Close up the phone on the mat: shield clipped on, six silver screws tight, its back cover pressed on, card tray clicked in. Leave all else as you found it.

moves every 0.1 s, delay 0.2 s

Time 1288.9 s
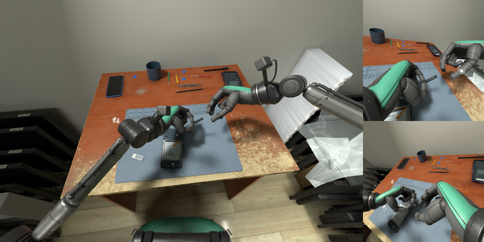C552 R525589328430565469477521595020t515515625i521550623m504550622r491533567l481534562e619553254 L513602325580560499500500400000t518464606i519447608m507456567r490458560l479460555e420594238 E500544

R488506495503505500500
R487507496502504500500
R487508498
R489508499
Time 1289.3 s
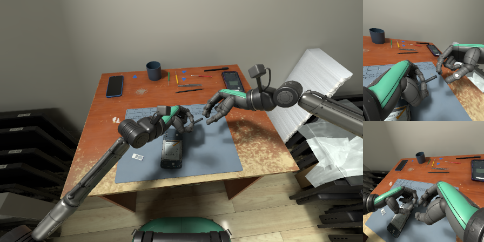C552 R520592326429566475482518597020t515515625i521550623m504550622r491533567l481534562e619554254 L513602325580560499499500400000t518464606i519447608m507456567r490458560l479460555e420594238 E500544

R492507498
R496504498
R499501498
R500500498
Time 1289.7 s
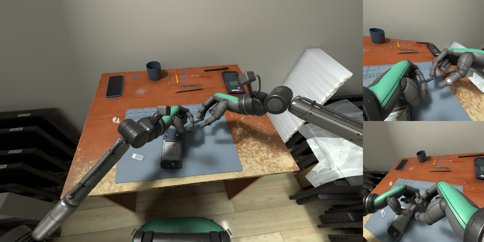C552 R517594326429566475482518597020t515515625i521550623m504550622r491533567l481534562e617556255 L513602325580560499499500400000t518464606i519447608m507456567r490458560l479460555e420594238 E500544

hold
hold
Ri500499499
Ri500500499
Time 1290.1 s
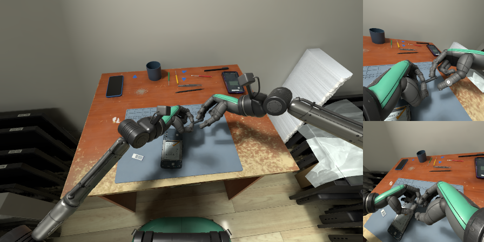C552 R517594325429566475482518597020t515515625i521550623m504550622r491533567l481534562e617556254 L513602325580560499499500400000t517464606i519447608m507456567r490458560l479460555e420594238 E500544

Rt499508500
Ri499500500
Rt499508500
Rt501508500i500499500
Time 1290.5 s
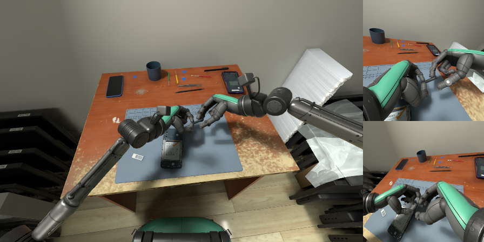C552 R517594325429566475482518597014t514521625i520550623m504550622r491533567l481534562e617556254 L513602325580560499499500400000t517464606i519447608m507456567r490458560l479460555e420594238 E500544

Rt501507500
Ri501498500
hold
Ri500498500
